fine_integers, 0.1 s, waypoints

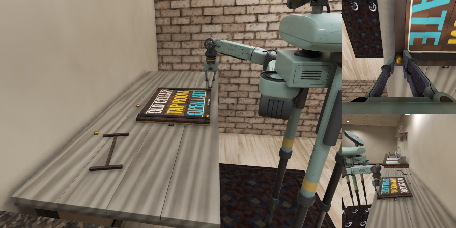R 480 -518 56, 0 0 -100, 100 1 0, 18. Base. Camera 451 808 479, 19 -89 -42, -98 -19 -4
47965,-51809,5626,-22098,-22322,-24,1801,0,0,0

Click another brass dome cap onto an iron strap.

47978,-51806,5535,-22097,-22319,-25,1017,-30,48,0
